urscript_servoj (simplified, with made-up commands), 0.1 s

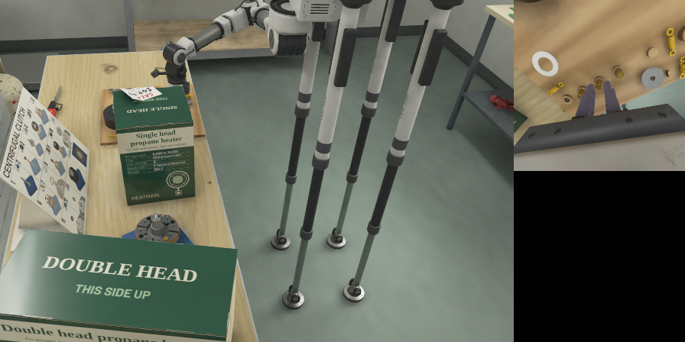R joints 86 83 -108 122 -105 79 51, 594 -160 51, -1 0 -100, -22 -98 0, 18. Torso joints 677. Base. Camera 556 1378 1035, -14 -76 -64, -99 13 6
servoj([1.4994, 1.4450, -1.8770, 2.1257, -1.8363, 1.3865, 0.8893])
rq_move(214)
set_torso([0.677])
set_base([0.000, 0.000, 0.0000])

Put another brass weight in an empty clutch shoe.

servoj([1.4983, 1.4383, -1.8879, 2.1202, -1.8480, 1.3793, 0.8891])
set_base([0.000, 0.000, 0.0001])
